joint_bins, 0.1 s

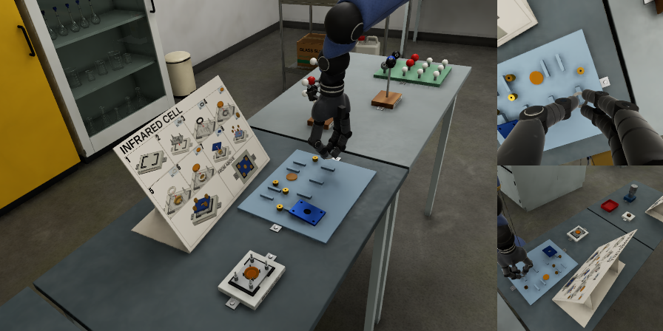R joints 115 29 -126 99 -63 16 -82, 812 -178 67, 3 0 -100, -50 -87 -2, 3, tips 0 -14 178, 15 12 179, -15 12 179. Torso joints 622. Camera 490 718 684, 46 -69 -57, -86 -49 -10

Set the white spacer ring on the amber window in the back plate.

130 132 131 141 134 106 145 0 128 128 128 128 128 128 128 128 128 128
